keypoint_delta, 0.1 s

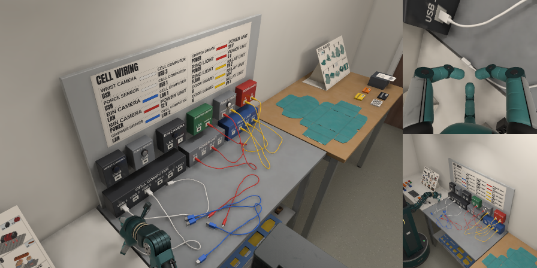R -254 927 591, -38 85 36, 60 53 -60, 24, tips 0 -20 137, 17 10 137, -18 10 136. Base. Camera 976, 1 61 79, 100 -1 0

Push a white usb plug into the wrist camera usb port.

R496511503500499501500499501t500500500i501500500m499500500 B500500500
